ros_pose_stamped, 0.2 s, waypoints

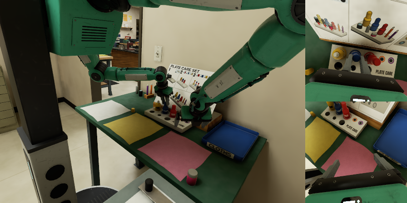R 356 -354 146, 40 39 -83, 71 -71 1, 110. L 544 -64 106, 35 0 -94, 0 -100 0, 24. Base. Camera -232 -664 507, 68 63 -38, 69 -72 6
right_pose: {position: {x: 0.3555, y: -0.3545, z: 0.1461}, orientation: {x: -0.883, y: -0.369, z: -0.270, w: 0.105}}
right_gripper: {position: 0.1100}
left_pose: {position: {x: 0.5444, y: -0.0641, z: 0.1057}, orientation: {x: 0.984, y: 0.001, z: 0.178, w: 0.001}}
left_gripper: {position: 0.0239}
base: {forward: 0.0000, left: 0.0000, turn_left: 0.000}

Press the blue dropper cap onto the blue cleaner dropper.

right_pose: {position: {x: 0.3562, y: -0.3546, z: 0.1456}, orientation: {x: -0.883, y: -0.369, z: -0.270, w: 0.106}}
left_pose: {position: {x: 0.5456, y: -0.0637, z: 0.0961}, orientation: {x: 0.984, y: 0.001, z: 0.177, w: 0.001}}
left_gripper: {position: 0.0001}
